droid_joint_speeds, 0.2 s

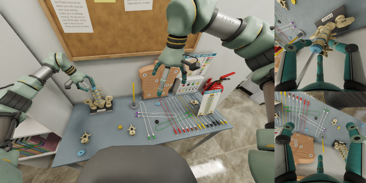R joints 110 32 -78 105 -118 135 118, 432 -133 1220, 0 0 -100, 0 100 0, 142, tips 0 -82 147, 71 41 147, -71 41 147. L joints 77 45 -64 63 -121 110 82, 611 328 1030, 8 -37 -92, -16 91 -38, 53, tips 0 34 146, 30 -18 146, -30 -18 146. Torso joints 431. Base. Camera 110 0 1470, 72 -1 -69, -2 -100 0

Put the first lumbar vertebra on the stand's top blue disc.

[0.00, 0.00, 0.00, 0.00, 0.00, 0.00, 0.00, 0.00, 0.000, 0.000, 0.000, 0.000, 0.000, 0.000, 0.000, 0.000, 0.000, 0.17, 0.24, -0.17, 0.34, -0.11, 0.23, -0.03, 0.63, 0.000, 0.000, 0.000, 0.000, 0.000, 0.000, 0.000, 0.000, 0.000, 0.000, 0.000, 0.000, 0.00]
